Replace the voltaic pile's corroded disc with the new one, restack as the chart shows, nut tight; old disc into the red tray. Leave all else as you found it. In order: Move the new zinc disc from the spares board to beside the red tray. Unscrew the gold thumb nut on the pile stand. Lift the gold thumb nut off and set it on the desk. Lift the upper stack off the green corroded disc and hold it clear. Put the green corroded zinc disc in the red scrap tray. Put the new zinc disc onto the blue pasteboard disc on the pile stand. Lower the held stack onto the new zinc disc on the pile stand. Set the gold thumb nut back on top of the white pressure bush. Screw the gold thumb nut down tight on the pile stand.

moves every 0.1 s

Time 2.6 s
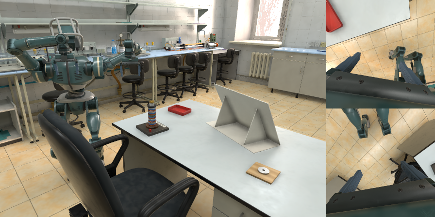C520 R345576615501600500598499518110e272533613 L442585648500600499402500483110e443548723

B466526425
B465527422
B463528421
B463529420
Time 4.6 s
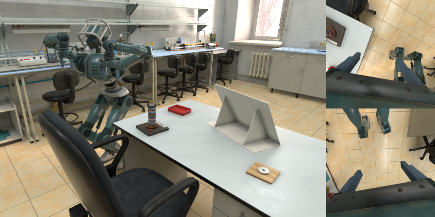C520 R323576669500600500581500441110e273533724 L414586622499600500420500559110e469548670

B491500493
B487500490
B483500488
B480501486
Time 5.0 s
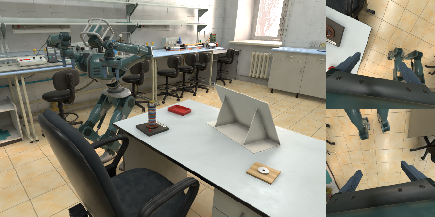C520 R324576676500600500579500438110e276533731 L413586625499600500422500562110e470548671

B477501483
B474501480
B470501478
B467502476
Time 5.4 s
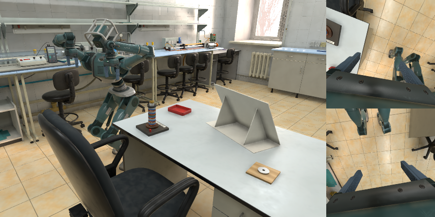C520 R328576688500600500575500433110e282533745 L413586632499600500426500567110e473548674

B464502473
B461502470
B457502468
B455502467
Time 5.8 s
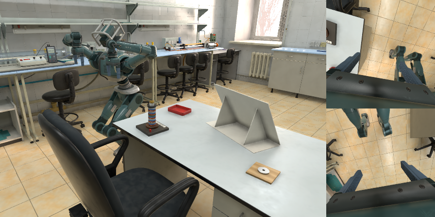C520 R334576706500600500568499427110e294533767 L414585642499600500432500574110e477548678

B452503464
B449503462
B446503460
B444503459
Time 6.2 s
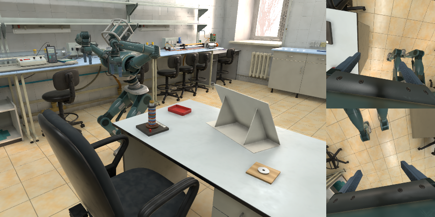C520 R345576728500600499559499419110e311533792 L416585655499600500442500581110e483548683

B442504457
B440504455
B438504453
B436504452
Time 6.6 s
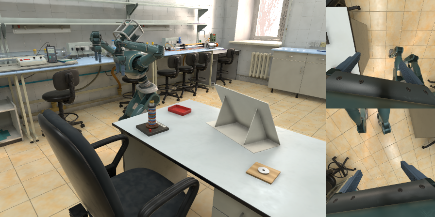C520 R360576752500600499547499411110e336533820 L421585669499600500454500589110e491548688

B434505451
B432505450
B431505449
B429505447
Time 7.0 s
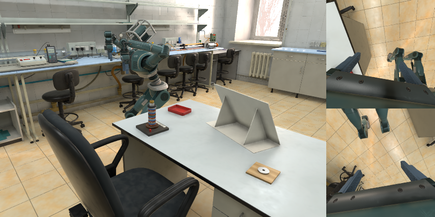C520 R382576776500600499532499405110e368533846 L429585685499600500468500595110e501548692

B429505446
B428505446
B427505446
B426505445
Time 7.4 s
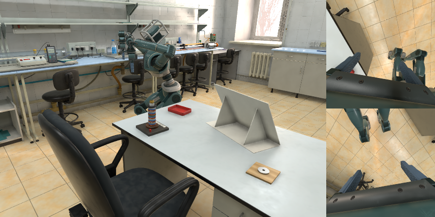C520 R409576797500600499516499401110e407533869 L440585700499600500485500599110e511548694

B426505445
B426505445
B426506445
B426506445
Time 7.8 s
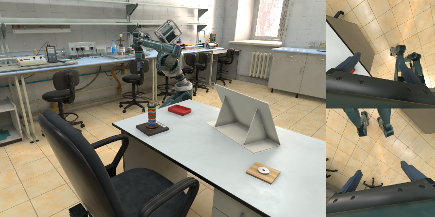C520 R439576814500600499498499400110e450533885 L453585712499600500502500600110e523548695

B426505445
B427505445
B427505445
B428505446
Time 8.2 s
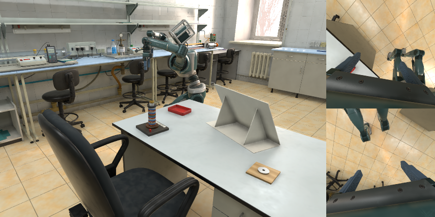C520 R472576825500600499481499402110e494533894 L468585723500600500519500598110e534548694

B429505447
B430505448
B431505449
B433505450
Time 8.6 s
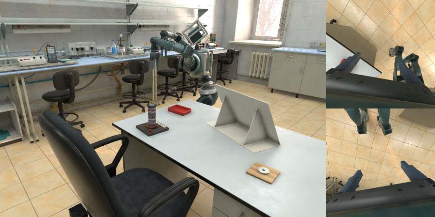C520 R504576831500600499466499406110e537533894 L484585730500600500534500594110e544548691

B434505451
B436504452
B439504454
B441503456
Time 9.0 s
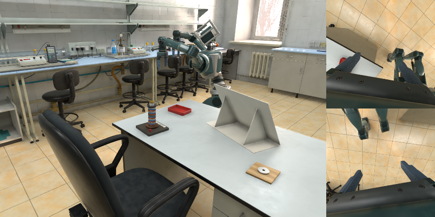C520 R534576831500600500452499412110e577533889 L499585735500600500548500588110e553548687

B442503457
B445503459
B448503461
B450503463
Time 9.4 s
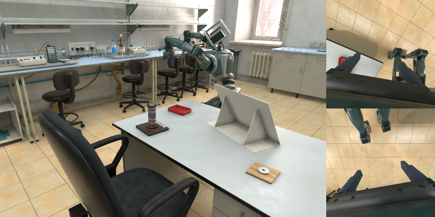C520 R559576828500600500442499419110e610533880 L512585737500600501558500581110e560548682

B453503465
B456502467
B459502469
B461502471
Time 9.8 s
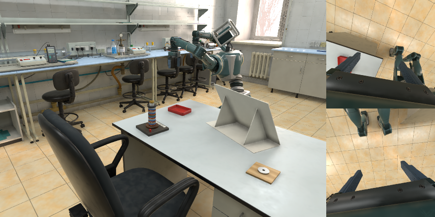C520 R579576823499600500434499425110e635533869 L523585737500600501566500575110e566548678

B465502474
B468501477
B472501479
B475501481
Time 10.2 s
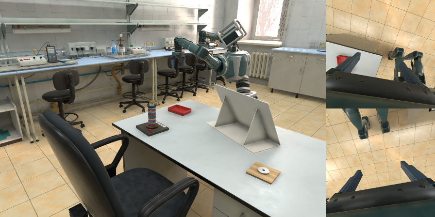C520 R592576818499600500429499430110e653533860 L531585736500600501571500570110e569548674

B478501484
B481501486
B485500489
B489500492
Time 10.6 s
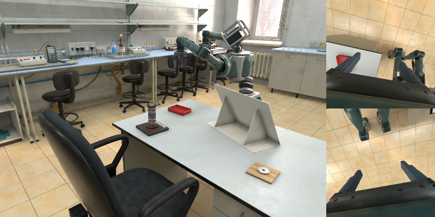C520 R600576815499600500426500433110e663533854 L535585736500600501574500567110e571548672

B493500495
B496500497
B497500499
B493500501
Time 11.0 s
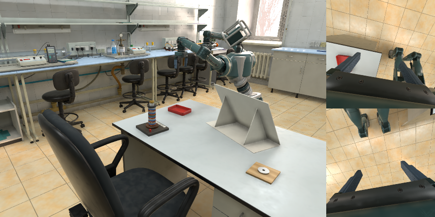C520 R602576814500600500426500433110e665533852 L536586735500600501575500567110e572548671

B486501503
B477501505
B470501506
B463502508
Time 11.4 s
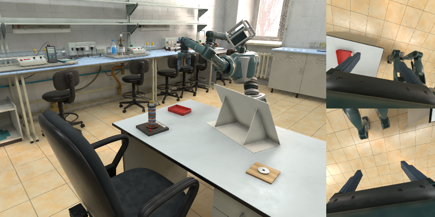C520 R608576805500600500427500432110e670533845 L544586725500600501573500568110e579548663

B456502509
B450502510
B445502511
B442502512
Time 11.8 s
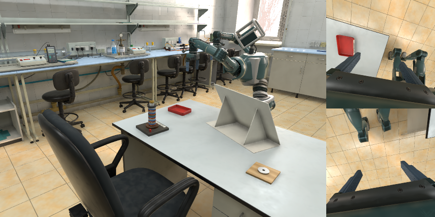C520 R621576785500600500429500430110e681533828 L559586703500600501571500570110e596548644

B438502513
B434502514
B432503514
B431503514
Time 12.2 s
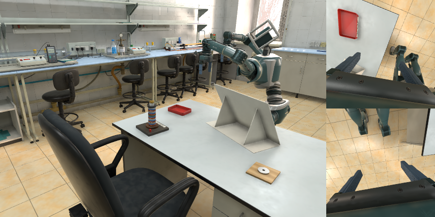C520 R639576761500600500432500427110e697533807 L581585676500600501568500573110e619548619

B431502514
B430502514
B431503514
B434503514
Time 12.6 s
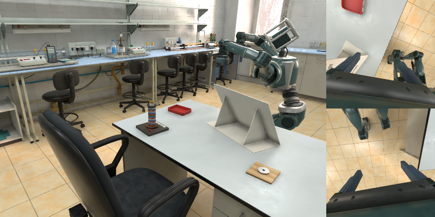C520 R659576736500600500435500424110e715533785 L605585649500600501565500576110e646548593

B438502513
B441502512
B445502511
B450502511
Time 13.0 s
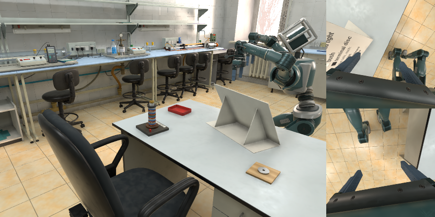C520 R676576716500600500438500421110e731533766 L626585627500600501562500578110e669548572

B456502509
B463501508
B470501506
B477501505
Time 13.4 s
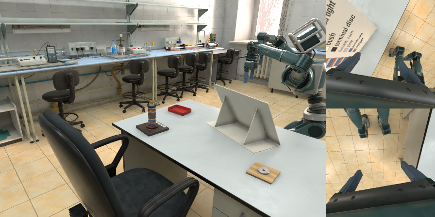C520 R687576704499600500440500420110e742533755 L639585614499600501560500580110e685548559

B484501503
B492500502
hold
hold
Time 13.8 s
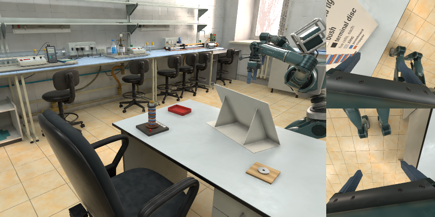C520 R689576702500600500440500420110e745533752 L641585612500600501560500580110e689548556

hold
hold
B500500501
B500503507
B500508520
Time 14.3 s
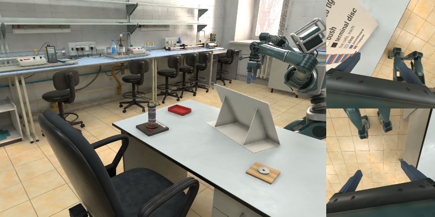C520 R689576702500600500441499419110e743533751 L641585611500600500559500581110e689548555

B501514534
B501519547
B501523557
B501526564
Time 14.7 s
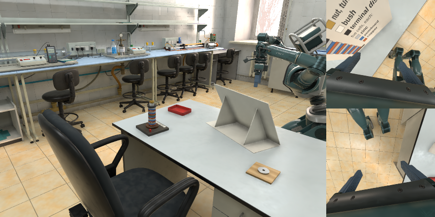C520 R679576684500600500453499412110e726533741 L644585588500600501548500588110e699548540

B501528569
B500528571
B500528571
B501526567
